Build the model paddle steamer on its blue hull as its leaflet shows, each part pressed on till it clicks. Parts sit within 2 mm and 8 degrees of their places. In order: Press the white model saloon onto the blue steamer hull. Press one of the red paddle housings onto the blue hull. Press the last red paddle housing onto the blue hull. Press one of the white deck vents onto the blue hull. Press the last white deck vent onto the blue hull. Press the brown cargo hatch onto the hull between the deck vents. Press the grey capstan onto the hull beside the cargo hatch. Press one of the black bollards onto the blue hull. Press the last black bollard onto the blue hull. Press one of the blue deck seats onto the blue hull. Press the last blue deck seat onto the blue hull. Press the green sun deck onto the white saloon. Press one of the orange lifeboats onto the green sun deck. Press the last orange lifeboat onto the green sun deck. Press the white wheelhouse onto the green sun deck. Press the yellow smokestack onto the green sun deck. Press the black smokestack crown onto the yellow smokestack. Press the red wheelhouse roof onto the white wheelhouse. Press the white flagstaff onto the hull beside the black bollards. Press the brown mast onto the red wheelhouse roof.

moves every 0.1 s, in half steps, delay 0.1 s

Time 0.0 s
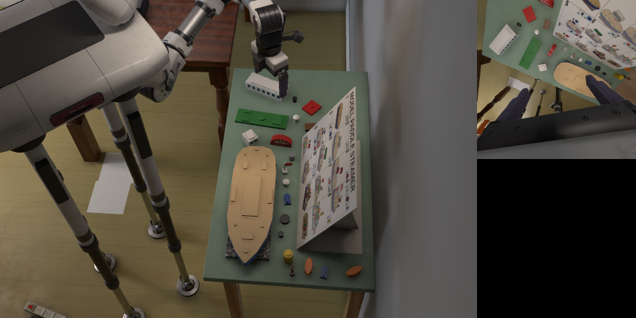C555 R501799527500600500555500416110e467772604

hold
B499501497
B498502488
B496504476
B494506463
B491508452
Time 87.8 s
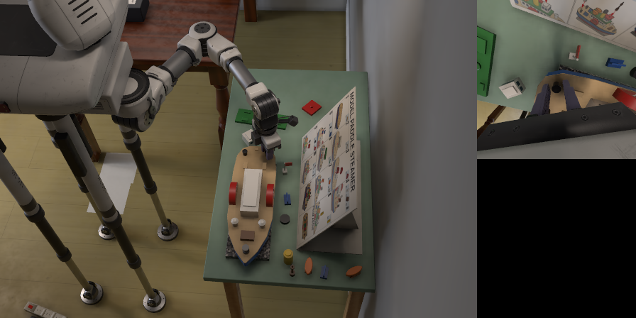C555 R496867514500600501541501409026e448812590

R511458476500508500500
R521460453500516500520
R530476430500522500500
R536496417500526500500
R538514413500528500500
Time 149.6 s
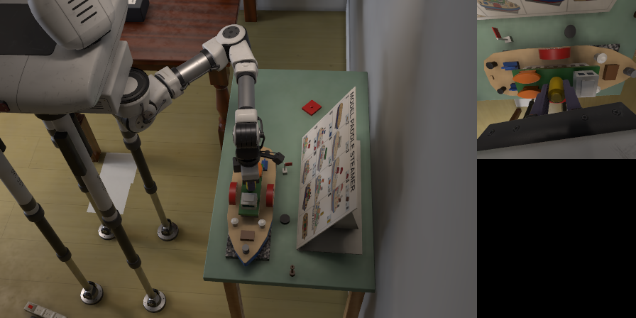C555 R484852476500600501507501400027e474795565

R500510500
R500510500
R500508500
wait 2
R500504500500500500514
R500500500500500500508
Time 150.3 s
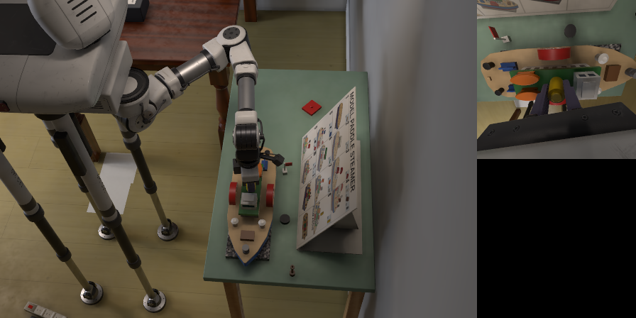C555 R484853476500600500507500400027e475796565

hold
hold
hold
hold
hold
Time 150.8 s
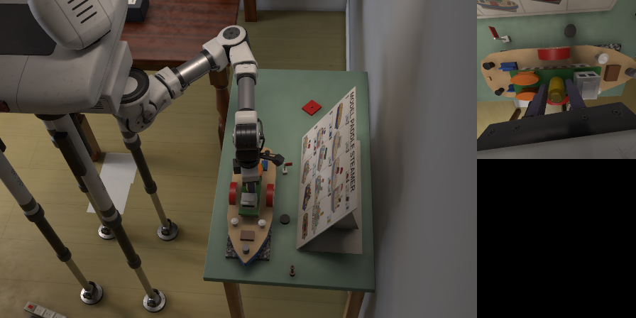C555 R484853476500600500507500400035e475796565

hold
R500486500
R500470500
R502444501
R510430500
R540452497500500507500
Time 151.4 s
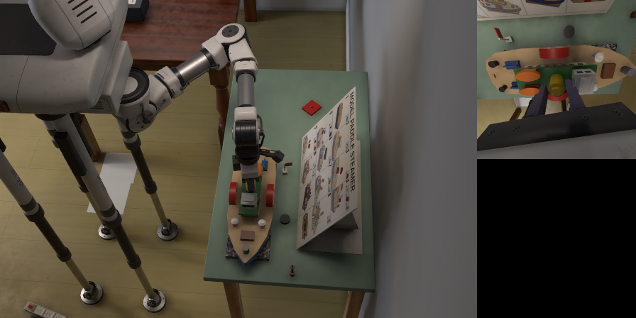C555 R484847476500600500507500400035e474793565

R570490493499500514508
R586530482498500519500
R581556469498500519500
R564574458498500516500
R549586455500500513500
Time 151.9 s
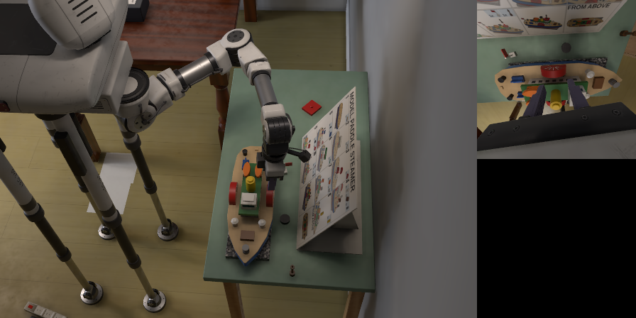C555 R500847472488599499507500400043e479796558

R532598461500500507500
R520604470499500504500
R512592481e509556479
R507572488499500502500
R502548494
